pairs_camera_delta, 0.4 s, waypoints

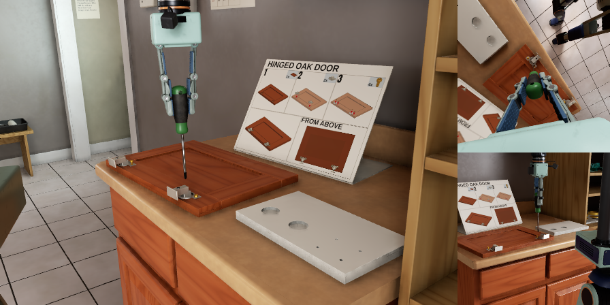R -102 -101 896, 3 96 27, -97 9 -23, 31. Base. Camera 378, -3 -96 -29

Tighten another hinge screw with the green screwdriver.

position x=-3 y=+7 z=+5 rotation rx=-1.0 ry=-48.8 rz=-13.4 grip=-9 | base forward=+0 left=+0 turn_left=+0.0
